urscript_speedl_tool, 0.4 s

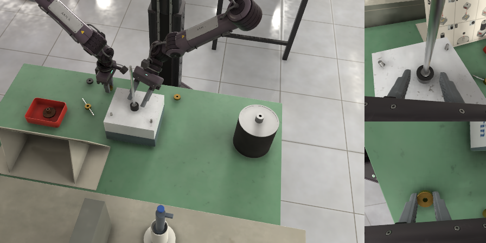R -275 1249 1114, 0 100 1, -27 1 -96, 27. L -132 1116 931, -42 65 -63, -83 0 55, 52. Base. Camera 2025, 3 80 60, 100 -4 0

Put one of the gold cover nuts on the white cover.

speedl(in_tool([0.007, 0.060, -0.103, 0.00, 0.00, -0.10]), a=5) # right
rq_move(218) # right
speedl(in_tool([-0.063, -0.020, -0.153, 0.02, -0.13, -0.34]), a=5) # left
rq_move(164) # left
set_base([0.000, 0.000, 0.000])
